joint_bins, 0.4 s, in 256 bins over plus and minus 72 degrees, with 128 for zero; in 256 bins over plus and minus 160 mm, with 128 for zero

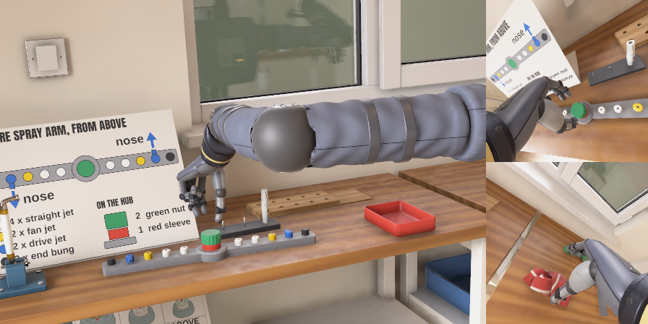R joints 87 40 -62 108 -119 99 -122, 559 -155 1052, 0 0 -100, 100 0 0, 96, tips 15 -12 123, 21 106 124, 4 106 125, -13 107 122, -28 104 102. L joints 77 94 -83 92 71 -52 34, 474 623 892, 0 0 -100, -88 -47 0, 47, tips 15 -16 124, 24 -78 125, 6 -78 126, -10 -40 66, -21 -39 59. Torso joints 616. Base. Camera -806 761 1314, 96 -16 -24, -18 -98 -6

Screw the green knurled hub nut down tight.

128 128 128 128 128 128 128 255 128 128 128 128 128 128 128 128 128 128 128 128 128 128 128 130 129 132 127 131 123 123 125 128 128 128 128 128 128 128 128 128 128 128 128 128 128 128 128 128 128 128
